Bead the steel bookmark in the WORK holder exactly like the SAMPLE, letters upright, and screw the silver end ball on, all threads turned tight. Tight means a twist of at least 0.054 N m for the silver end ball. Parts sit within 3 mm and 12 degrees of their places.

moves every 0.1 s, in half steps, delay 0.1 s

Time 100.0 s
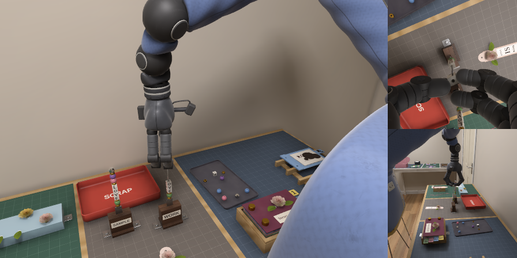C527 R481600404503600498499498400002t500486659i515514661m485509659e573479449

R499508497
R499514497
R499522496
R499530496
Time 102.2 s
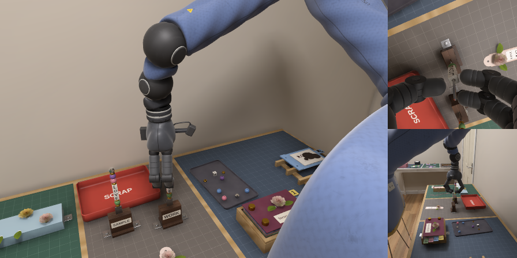C527 R481613403502600498499498400015t500480658i515519660m485518660e569487453

R499468496t500502499i500498499m500498499
R499442497t500500501i500500501m500500501
R499424497t500502500i500499500m500499500
R502424501t500503499i500498499m500498499e530458481
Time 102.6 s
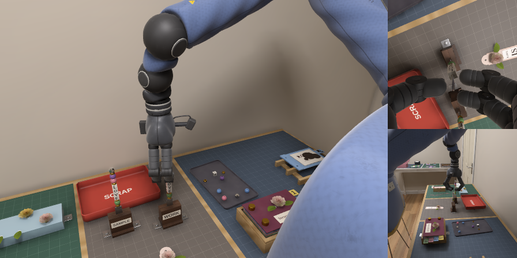C527 R480604403502600498499498400014t500481658i515518660m485518660e573481451

R504434506t500501500i500499500m500499500
R513454517500498500500
R521476532500496500500
R529504546500488500500
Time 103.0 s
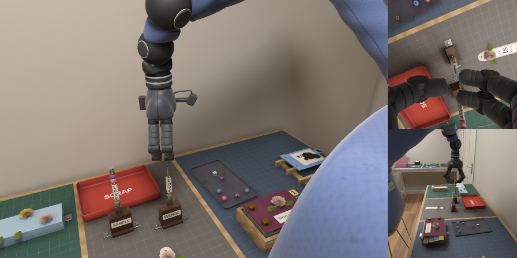C527 R483592406502600498500498400012t500482658i515517660m485517660e581475449

R533526551500480500500t500499500
R536542555500472500500e538520525
R538552555502466501500e538522525
R538558555502464501500e537528527
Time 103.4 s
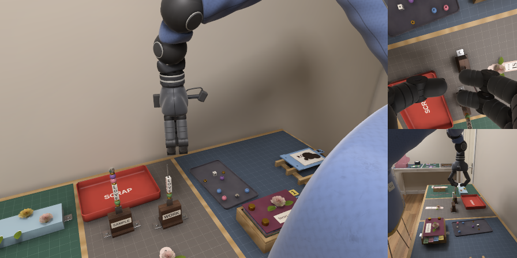C527 R490599419502600498517498401013t500482658i515517660m485517660e589479454

R536560555502466501500e534534531
R536560555501466503500e535534529
R535560552501464503500
R536562550502464501500
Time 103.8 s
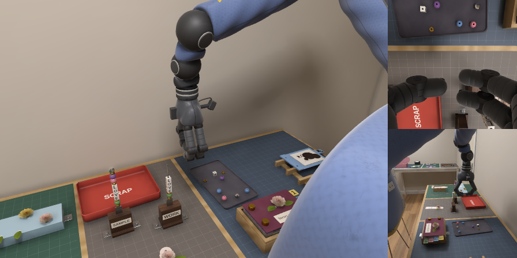C527 R498613431501600499542498409013t500481658i515517660m485517660e597486460

R536562550502466501500
R535564552502466501500
R532562549502466501500e526534522
R527564539502472501500e518536521
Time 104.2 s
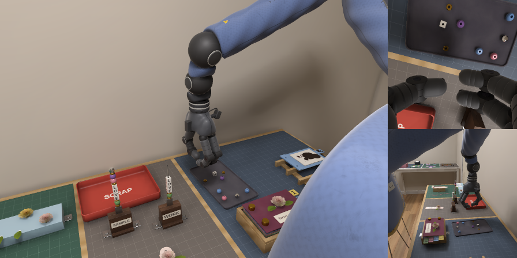C527 R506627443501600499565499424013t500481658i515517660m485517660e602494465

R520564528502480501500e510538520
R511556516502488501500e502538520
R506544506e497532516
R502530501e496524511
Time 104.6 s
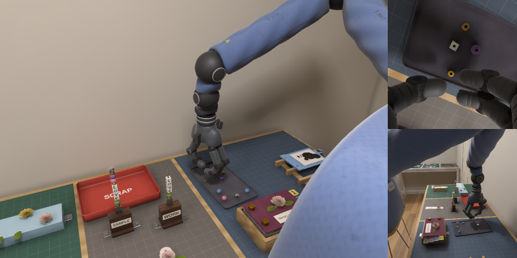C527 R510640449501600500575499433013t500481658i515517660m485517660e603501469

R501518498e497518508
R499506497e501508504
Re503504503
hold
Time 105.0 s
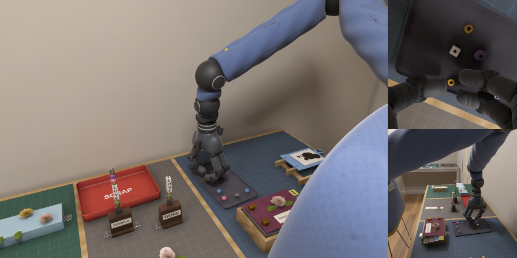C527 R510644449500600500574500433013t500481658i515517660m485517660e602503470

hold
R500504500
R500510500
R500514500
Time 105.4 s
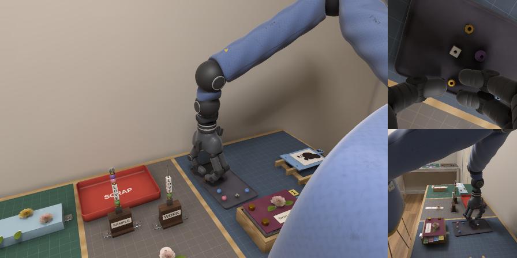C527 R510645450500600500574500433013t500481658i515517660m485517660e602504470

R498514499
R499512497
R501510496
hold
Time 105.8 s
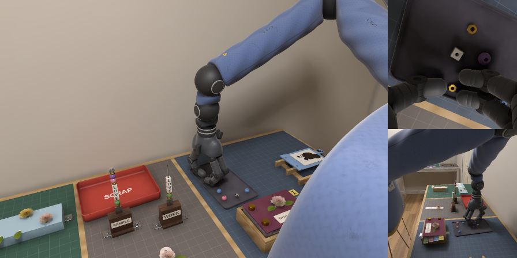C527 R510649450501600500574500433013t500481658i515517660m485517660e601506471

R499500497
Rt500504500i500496500m500496500
R499498497t500505500i500495500m500495500
Ri500495500m500495500
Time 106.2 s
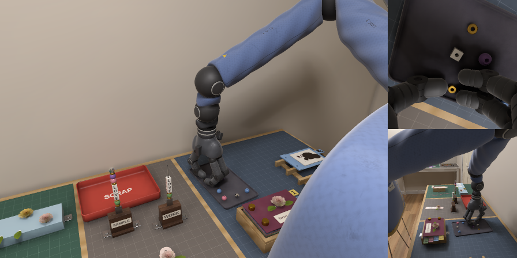C527 R510649450500600500574500433007t500484658i515514660m485514660e601506471

Rt500504500i500495500m500495500
Rt500499500i500495500m500499500
Ri500495500m500500499
Rt500501499i500500499m500498498
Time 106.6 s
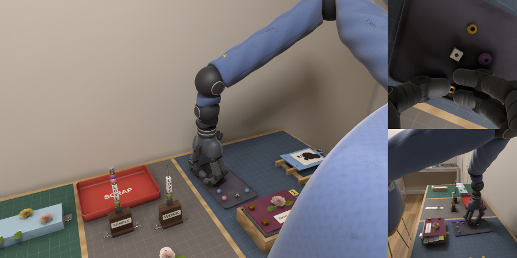C527 R510649450500600500574500433002t500485659i515509660m485512660e601506471

Rt500504498i500499498m500496498
hold
R499490497t500504498
R499484497m500495498
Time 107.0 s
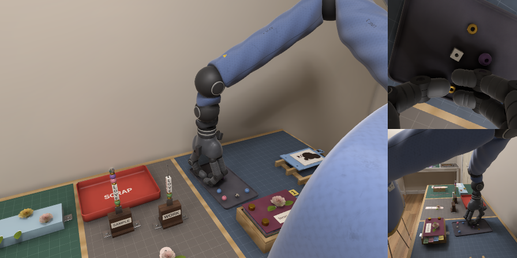C527 R510648450500600500574500433001t500486658i515508659m485512661e601506471

R501480498e510488497
R501480498e510490497
R499480497e509494499
R499482497e507492498
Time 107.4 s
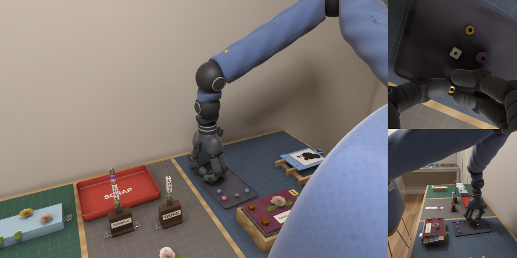C527 R511645450500600500574500433001t500486658i515508658m485512661e602504470

R499486497e505492497
hold
R499498497500500500500
hold
R499496497
R499482496
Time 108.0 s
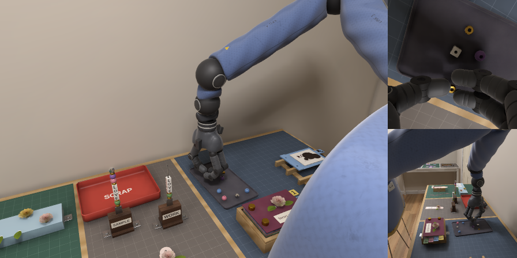C527 R510643450500600500574500433001t500486658i515508658m485512661e603502469

R498466493
R491444482500498500500
R482428471500494500500e501458479
R473422455500492500500e488448473
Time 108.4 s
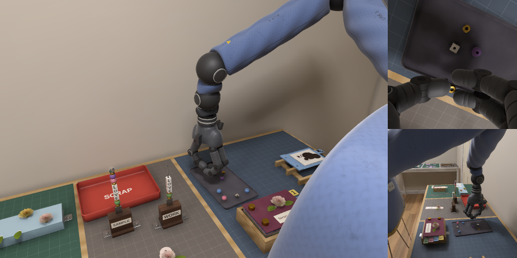C527 R509634448500600500575500434001t500486658i515508658m485512661e604496466

R467424440500492500500
R463424435501490498500
R462422432500490500500
R460422430498490499500
